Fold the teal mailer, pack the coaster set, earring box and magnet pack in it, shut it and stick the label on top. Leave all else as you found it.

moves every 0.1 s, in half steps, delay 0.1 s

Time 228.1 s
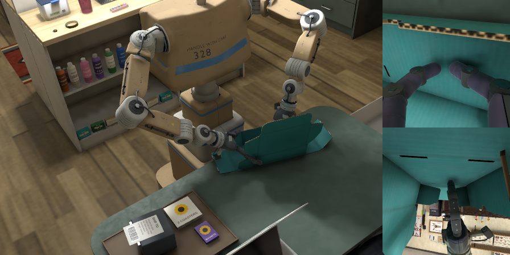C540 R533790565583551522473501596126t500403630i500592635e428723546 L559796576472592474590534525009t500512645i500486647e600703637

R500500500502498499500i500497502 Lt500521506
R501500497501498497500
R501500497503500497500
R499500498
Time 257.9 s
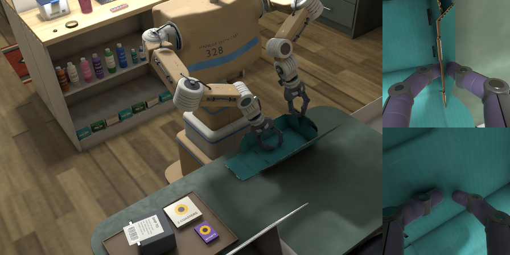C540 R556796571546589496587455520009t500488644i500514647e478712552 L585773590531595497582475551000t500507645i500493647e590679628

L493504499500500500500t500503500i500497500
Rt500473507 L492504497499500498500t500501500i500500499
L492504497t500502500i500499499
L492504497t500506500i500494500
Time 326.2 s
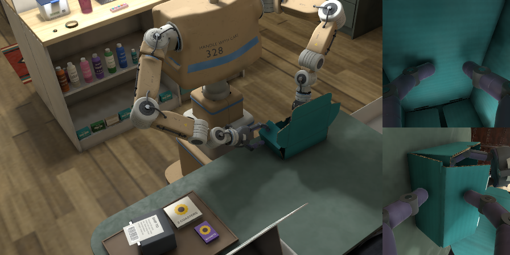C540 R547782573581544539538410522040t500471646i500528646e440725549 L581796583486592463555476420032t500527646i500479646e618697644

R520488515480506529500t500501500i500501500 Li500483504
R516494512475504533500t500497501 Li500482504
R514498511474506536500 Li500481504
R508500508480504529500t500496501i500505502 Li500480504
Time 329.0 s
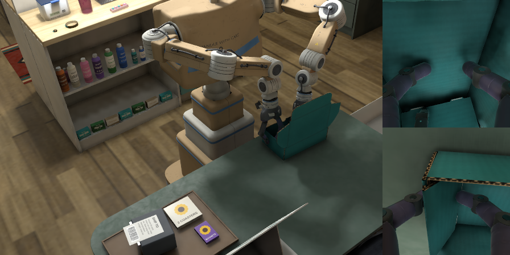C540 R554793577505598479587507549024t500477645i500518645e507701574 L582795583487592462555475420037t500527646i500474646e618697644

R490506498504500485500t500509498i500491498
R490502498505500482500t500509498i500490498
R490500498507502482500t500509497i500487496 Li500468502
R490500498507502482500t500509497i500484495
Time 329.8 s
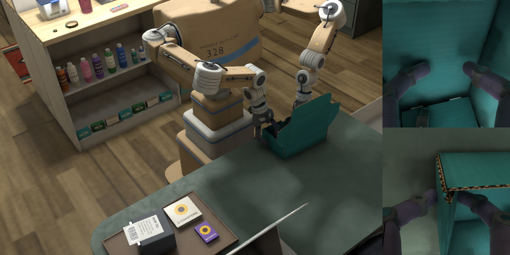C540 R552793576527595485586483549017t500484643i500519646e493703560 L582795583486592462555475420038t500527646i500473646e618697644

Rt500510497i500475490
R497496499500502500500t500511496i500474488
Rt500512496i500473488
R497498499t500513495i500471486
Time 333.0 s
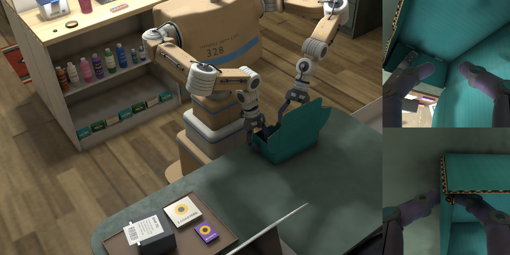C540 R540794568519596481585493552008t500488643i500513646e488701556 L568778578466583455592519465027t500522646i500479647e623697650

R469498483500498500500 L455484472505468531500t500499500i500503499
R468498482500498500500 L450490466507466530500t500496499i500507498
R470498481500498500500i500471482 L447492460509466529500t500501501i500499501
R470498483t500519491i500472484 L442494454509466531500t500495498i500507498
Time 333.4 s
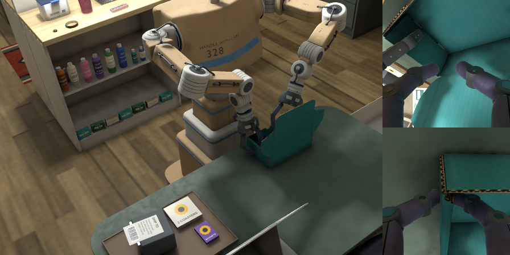C540 R535794565519596481585493553005t500487644i500509643e483700553 L559776571460578451591539487017t500518645i500485645e621702647

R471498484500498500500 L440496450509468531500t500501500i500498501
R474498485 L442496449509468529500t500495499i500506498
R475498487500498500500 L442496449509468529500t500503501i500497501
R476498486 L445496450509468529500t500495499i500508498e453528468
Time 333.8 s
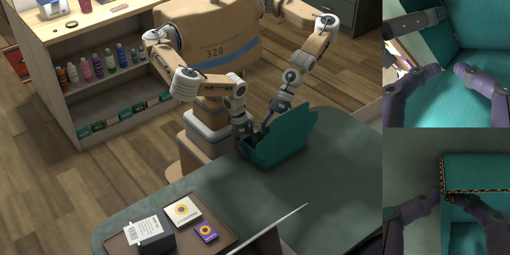C540 R528794560520596481584493554005t500487644i500509644e475700549 L545775558455571446578561515012t500516645i500488644e610711638

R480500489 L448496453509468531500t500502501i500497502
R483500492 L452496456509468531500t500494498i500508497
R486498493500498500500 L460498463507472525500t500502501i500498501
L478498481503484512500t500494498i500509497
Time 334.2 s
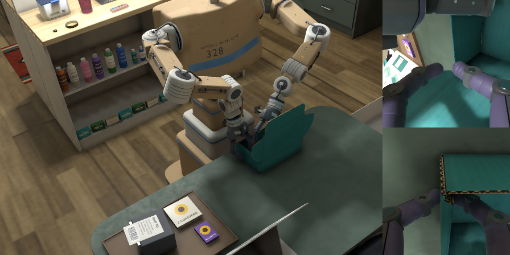C540 R524794558520596482583493555005t500487644i500509644e470700547 L535775548453566441558573536006t500514644i500491644e601717633

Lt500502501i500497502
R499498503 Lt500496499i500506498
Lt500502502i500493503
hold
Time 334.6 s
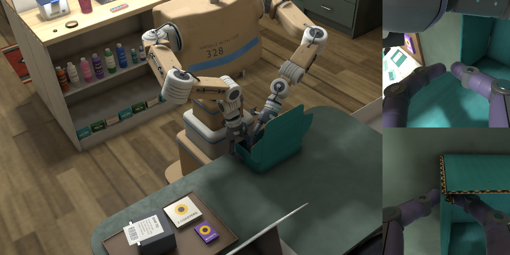C540 R524794558520596482583493555005t500488644i500509644e470700547 L534775547454565440556574537003t500512644i500493644e600717633

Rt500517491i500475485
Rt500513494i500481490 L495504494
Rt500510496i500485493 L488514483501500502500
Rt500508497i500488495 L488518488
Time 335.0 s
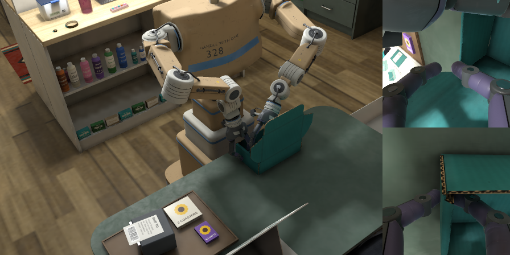C540 R524794558520596482583493555005t500487644i500509644e470700547 L533777545453565440556574537011t500514646i500487647e597718632

Rt500507497i500490496 L495514498
Rt500506498i500491497 L501510502
Rt500505498i500492497 L502512504
Ri500493497 L502514504t500503501
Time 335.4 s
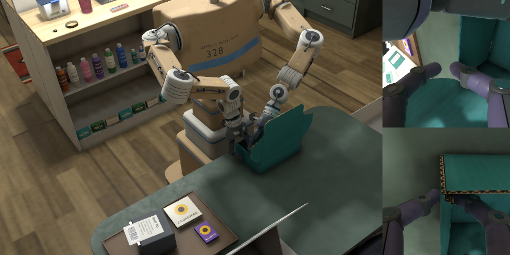C540 R524794558520596482583493555007t500486645i500510644e470700547 L532779545453565440556574537007t500510644i500487647e596720632

Ri500494498 L502516504t500506503
Rt500508497i500492497 L502516504t500509504
Ri500493498 L502518505t500513505
L502522505t500516506
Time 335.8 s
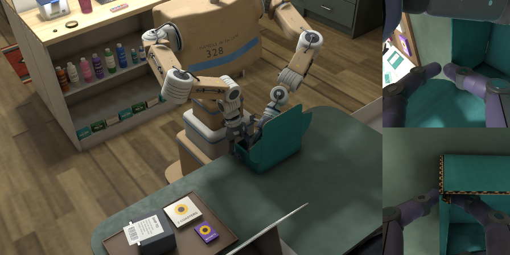C540 R524794558520596482583493555006t500487645i500510644e470700547 L533781545453564440555575537000t500503641i500487647e596721632

L501524506t500520508
Ri500494498 L501522506t500523509
Lt500527511
Ri500495498 Lt500531511
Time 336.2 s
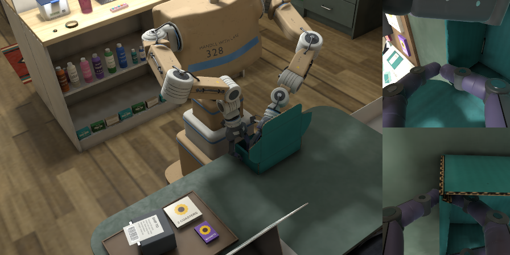C540 R524794558520596482583493555005t500487644i500509645e470700547 L533783545453564439555575537000t500501639i500486647e596722633

Lt500534511
Rt500507498 Lt500536511
Lt500538511
L503524507t500540510
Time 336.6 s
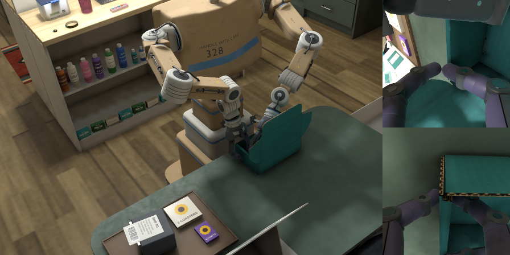C540 R524794557520596482583494555005t500487645i500509645e470700547 L533782545453564439555576536001t500504641i500486647e596722633

R504498505500500500500i500495498 L507532510t500541510
R504498505497500508500 L506534508t500542510
R504500505490500517500 L503530507t500544510
R507502506486500522500 Lt500546510
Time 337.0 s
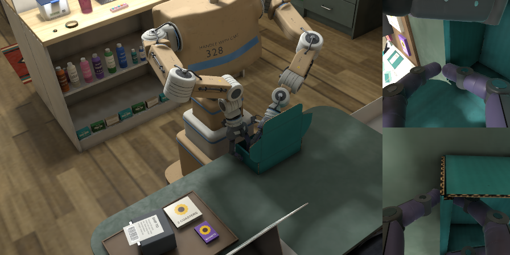C540 R524794558514597478583501555005t500488645i500509645e476699549 L534783545452563439554576536000t500503640i500486647e597723633

R507502506484500523500e579494539 Lt500547510
R504504505484500523500t500506498e579490546 Lt500548510
R504506505484500523500t500506497e575490550
R504504505489500516500i500496499
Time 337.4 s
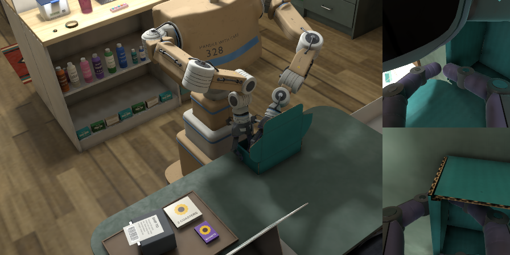C540 R524795558497594467581521554005t500487645i500508644e491697558 L534782545452563439554576536002t500504641i500486647e596723633

Rt500508496 Lt500547509
R501502502t500508497
Ri500497499
hold
L503532507
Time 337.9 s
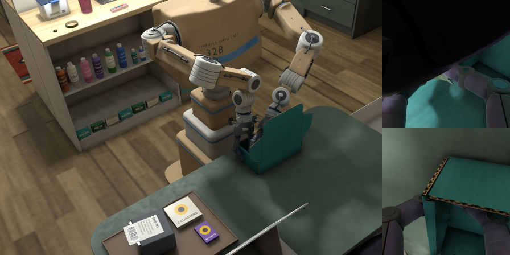C540 R524795558495594466581524554005t500486645i500509644e493697560 L534782545452563439554576535002t500505641i500486647e596722633

L503534507
R500500500506500493500
R498498501512500482500 L503534507
R497496499515500476500t500508497i500497500
R497496499517500475500
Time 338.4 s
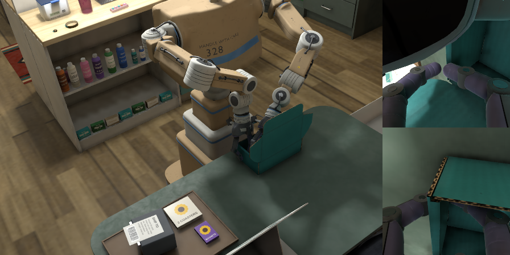C540 R524795558505596472583512555005t500487645i500509645e485697554 L534782545452563439554576536002t500504641i500486647e596723633

R498496501512500482500i500496499
R501496502t500508497i500494498
R503498503496500506500t500508497i500493498
R504500505488500518500e560494532
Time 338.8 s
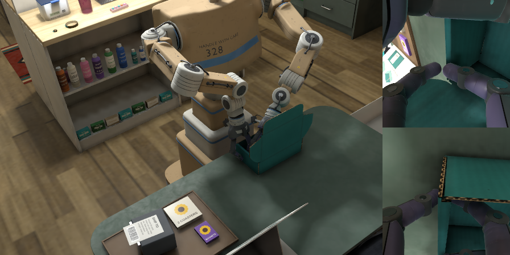C540 R524794558510596476583505555005t500488644i500510646e480697551 L534783545452563439554576536002t500504640i500486647e596723633

R506502504485500524500
R506504504484500523500
R503504503488500516500i500494498 L503532507
hold
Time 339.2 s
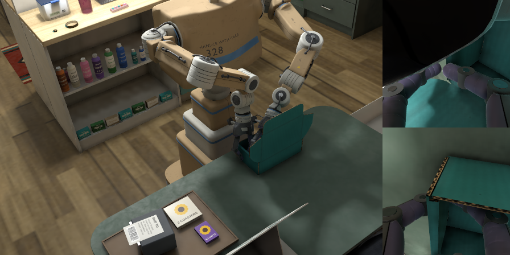C540 R524795558495594466581524554005t500487645i500509645e493697560 L534783546452563439554576536002t500504640i500486647e597723633

hold
R498500501505500491500 L501520506
R497498499512500482500t500514494i500488495 L498506505
R497496499514500478500t500519490i500481490 L497496503
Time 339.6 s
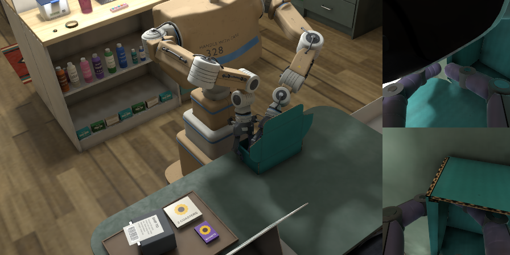C540 R524795558501595469582517555005t500487645i500509645e489696556 L534781546452563439554576536007t500510643i500486647e597722633

R497496499514500478500t500519490i500480490 L497492503e497484493
R497494499514500476500i500479490 L499490503503500497500
R496494500514500478500i500478489 L492476497t500505501
R495494502510500487500t500517492 L488480499t500474498
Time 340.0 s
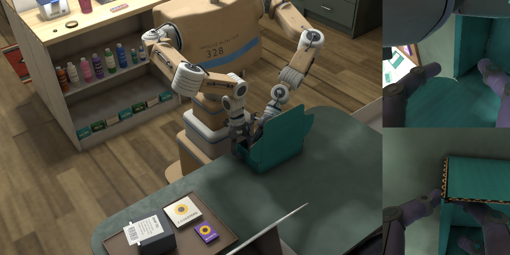C540 R524794558516597480583497555003t500490644i500510646e475696549 L533778545453565440555574537044t500547650i500486647e597719632

L490492498t500469496
Ri500476487 L496502500t500479496
L499508503t500489497
L499512503t500494498
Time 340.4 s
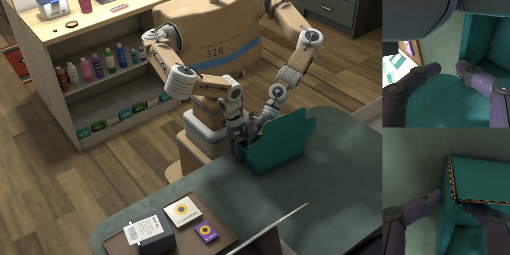C540 R524794558518597481583495555003t500490644i500510646e473696548 L532779544453565440556574537014t500517647i500486647e595719631

L500514504
L502514504t500497499
R502498504498500501500 L502514505
R503498503494500507500 L502516504t500503501
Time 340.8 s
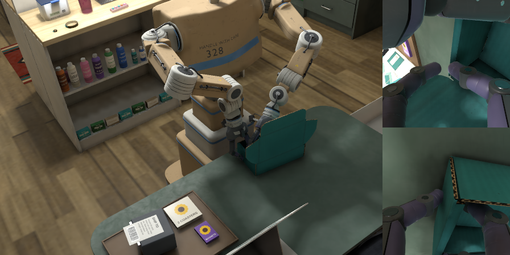C540 R524794558518597481583496555003t500490644i500510646e473697548 L532781545453565440556574537006t500508643i500486647e595721632

R503498503489500516500 L502518504t500506503
R504498505487500519500 L502518505t500509504
R504498505487500519500 L502522505t500512506
R504500505487500519500 L502524504t500516507
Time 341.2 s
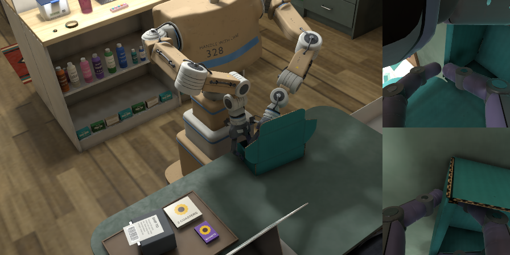C540 R524795558506596473583510555004t500489644i500510646e484696553 L533783545453564440555575537000t500502640i500486647e595722632

R503502503487500519500 L500526504t500520509
R502500504492498512500 L500522504t500525510
R501500502 Lt500529511
R501500502498500501500 Lt500533512
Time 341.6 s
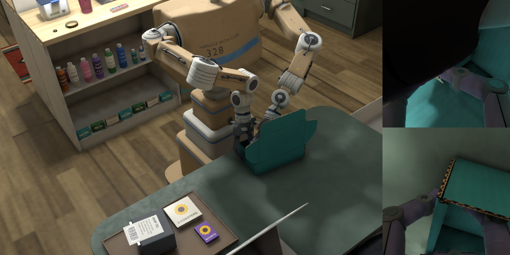C540 R525795558498595468581520554004t500489645i500509645e491697558 L533784545452563439555576536000t500499638i500486647e595723633

Ri500478489 Lt500537512
Lt500539512
Rt500520489i500475487 L497518503503500497500t500542512
Rt500521488i500473485 L499506503505510496500t500544512
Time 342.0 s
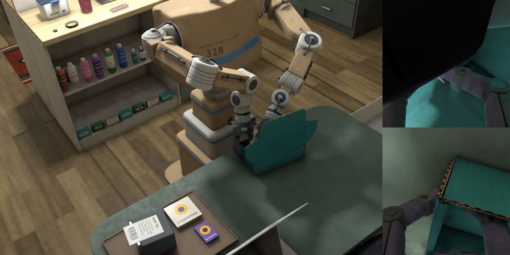C540 R525795558498595468582520554004t500489645i500509645e491697558 L533784545451562439555576535000t500502639i500486647e595723633

Rt500522488 L499492503505520496500t500545511
L499484503505520496500t500543509
R498500501 L499480503503518497500t500539506
R496498502504498494500 L492462497t500494499
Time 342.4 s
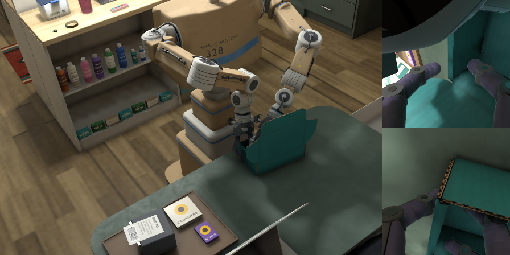C540 R525795558498595467582520554003t500489645i500509645e491697558 L532780545444564448560575528043t500545651i500486647e594718630

R494498501511498484500e460490474 L493460499499504498500t500473497
R494496501513500481500 L494476501t500472496
R494496501513500481500 Lt500484496
R496496500514500478500i500471484 L499496503t500493498
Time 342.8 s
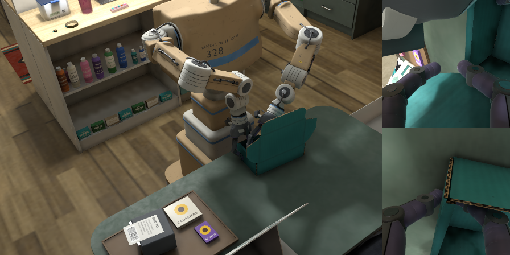C540 R524795558509596475583507555003t500490644i500510646e484695553 L531775544444565448561574527017t500519647i500486647e594715630

R496494502513500481500
R498494501508500488500
hold
Rt500519490i500469482
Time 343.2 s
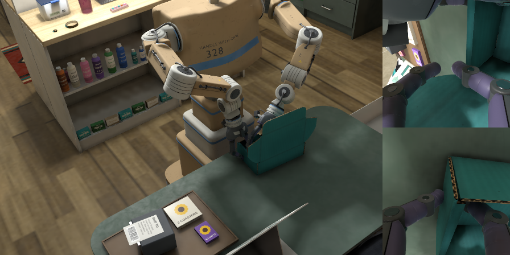C540 R524794558520596482583493555003t500491644i500511647e472696548 L531775544444565448561574527012t500515646i500486647e594715629

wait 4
L500498504
hold
hold
L502496504
hold
Rt500517491i500472484 L499498503
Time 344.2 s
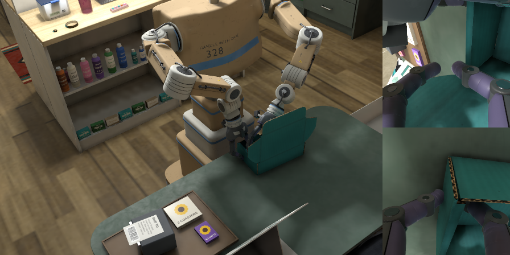C540 R524794558520596482583493555003t500491644i500511647e472696548 L531775544444565448561574527012t500515646i500486647e595715630

Rt500514493i500476487 L494504501500494500500
Rt500512494i500479489 L491510500500490500500
Rt500510495i500481490 L492514501500492500500
Ri500482491 L497516503
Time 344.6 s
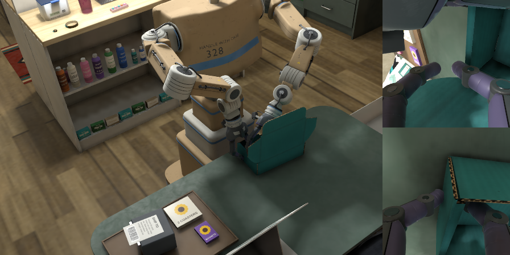C540 R524794558520596482583493555003t500491644i500511647e472696548 L530777544446565446560574529012t500515646i500486647e594717630

Rt500509496i500483492 L502516504
Rt500508496i500484492 L503514503e493506499
Ri500485493 L504514505e496504500
L504516505e496506500
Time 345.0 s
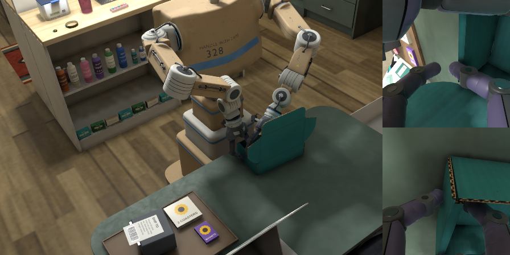C540 R524794558520596482583493555004t500490644i500511646e472696548 L530780544446565446560574530007t500509644i500486647e593719630

Rt500508496 L504520505t500507503
L504522505t500510504
Rt500505498i500491496 L507524506t500515506
Rt500502499i500495498 L507526506t500519507
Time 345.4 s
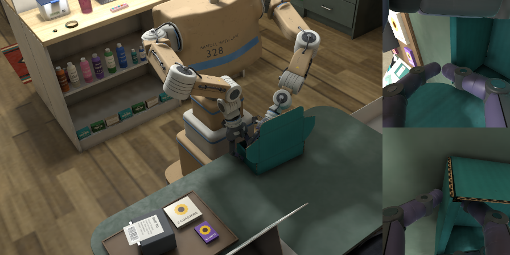C540 R524794558520596482583493555005t500489644i500510647e472696548 L531783544446564445559575529000t500501640i500486647e593720630

R501496502495500509500 L507528506t500523509
R502498504488500518500t500503499i500495498 L505530506t500528511
R503498503486500522500t500504499 L505528506t500532512
R503500503485500520500 L505526506t500537513
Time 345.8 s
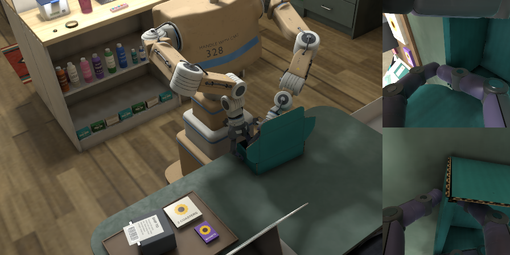C540 R524794558510596476583506555006t500488645i500511647e481696552 L532784545446563445559575529000t500497637i500485647e593721631

R502502504487500519500t500505498i500493497 Lt500541514
R502502504487500519500t500504499i500495498 Lt500545514
R501502502491500515500t500505498i500494498 Lt500549513
Rt500507497i500492497 Lt500552512
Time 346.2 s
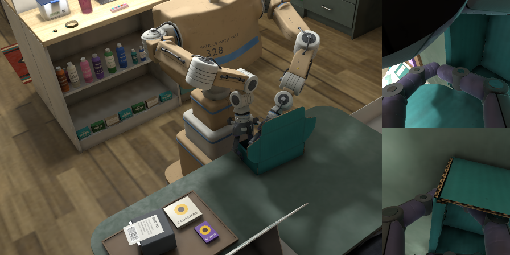C540 R525795558498595467582520554006t500488645i500510646e490696557 L532783545445563445559576529000t500498638i500486647e593721631

Rt500509497i500491497 Lt500552512
Rt500510496i500490496
Rt500513494i500484493 L504528505
Rt500521489i500473485 L504506505t500550511
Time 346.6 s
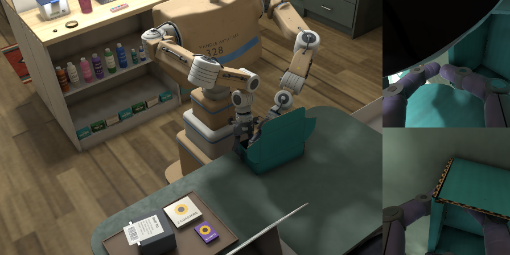C540 R525795558497594467581522554005t500488645i500510646e492697559 L531783545445563445559576528000t500502640i500486647e593721631

Rt500526485i500466479 L507480506t500550510i500499500
Ri500466478 L516470512500506489500
R498500501501500497500 L527470521496516482500t500539503i500497500
R498498501505504491500 L534468531488530473500t500501500i500498500
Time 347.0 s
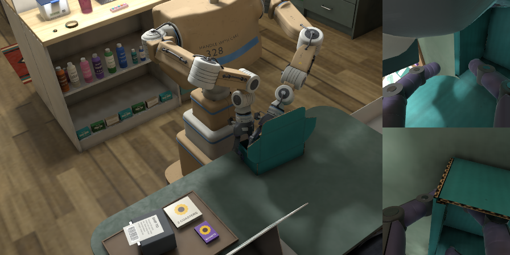C540 R525795558498595468582521554003t500489645i500509645e492696558 L535777547447567448565571525048t500549650i500485647e597715631

R496496502509508485500i500466479 L543478542485540461500t500490498i500500499
R499494503510510483500 L551488550482548455500t500493497i500513494e532438508
R499494503511510480500 L554492553483552453500t500500496i500495500
R499494503511510480500 L557496554482552451500t500490498
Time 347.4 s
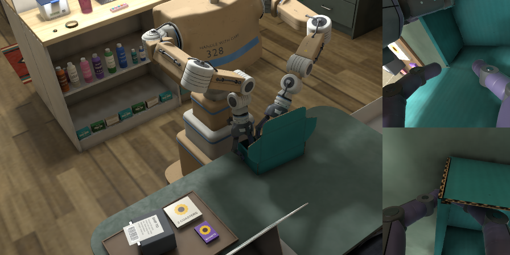C540 R525794558507596474587507549003t500490644i500510646e484696553 L545774556453576455587548491035t500541647i500490644e605702633

R498494501510508483500 L553498551482552451500i500487503
R499494503506506489500 L549504542482554451500t500488500
Rt500523487i500464477 L542512531485554452500t500499499i500498499
L536522521488554453500t500496500i500497500
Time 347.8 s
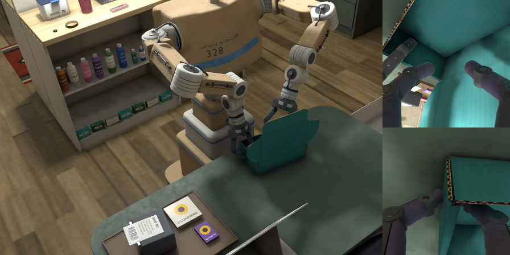C540 R525794558515596478589497546002t500491644i500510646e478697550 L556776565466585460587512452035t500529646i500478646e608692635

R500498500 L530530513488554453500t500498500i500496500
L523536507488554453500t500498500e462482478
Rt500517491i500471484 L519544504490552454500i500497500
R500496504t500506498i500489496 L513558501492536468500
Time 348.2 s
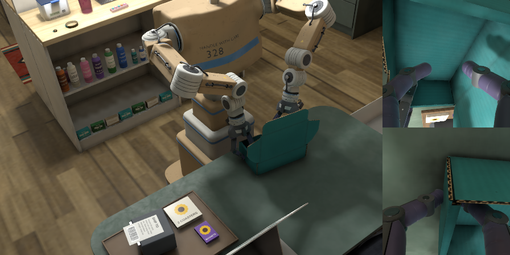C540 R525794558515596478589497546003t500491644i500510646e478697550 L562783567479591463563484424036t500527646i500475646e603689633

R502494505499500503500t500499500i500501500 L506568499495518485500e486556489
R504496505t500497500i500503500 L502560504499506494500e496562495
R506496504499500503500t500501499i500499499 L500542504e497548499
R504498505499500503500t500499499i500500499 L499520503
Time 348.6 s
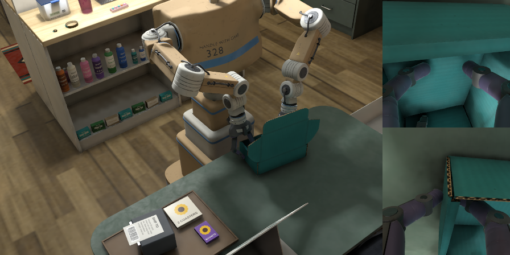C540 R526793559513597477589499546008t500488644i500513647e479696551 L563796566484592464551476417034t500527646i500477644e599699629

R504496505499500503500t500491500i500509499 L502514504i500496502
Rt500487501i500510500 Li500494503
Rt500487501 Li500492504
R500498500t500496501 Li500491505
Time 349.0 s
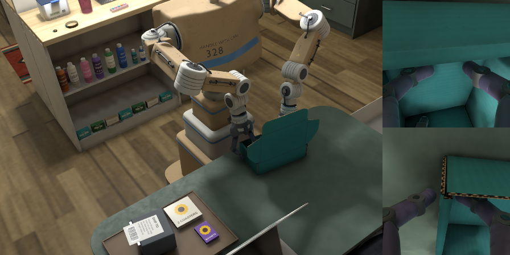C540 R527793559512597477589500546028t500476645i500521646e481696552 L563796566484592464551477417033t500527646i500478643e599699629

Li500490505
Ri500501500 Li500489505
Li500487506
Li500486506
R499496498 Li500485506
Li500484506
